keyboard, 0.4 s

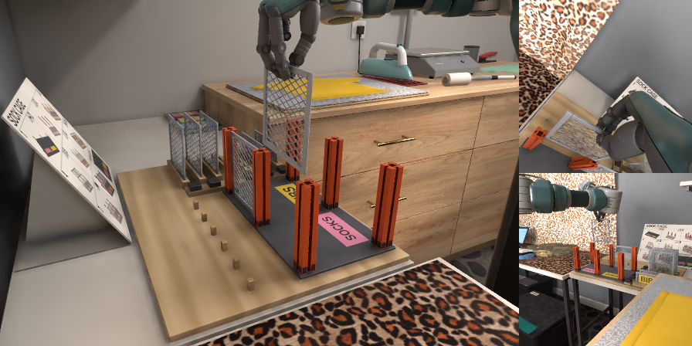R 37 77 579, -8 100 2, -92 -6 -38, 0, tips 14 38 123, 24 50 125, 6 51 125, -10 42 56, -22 41 51. Base. Camera 401, 0 39 92, 100 1 0

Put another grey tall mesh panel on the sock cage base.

> a2 f9 s3
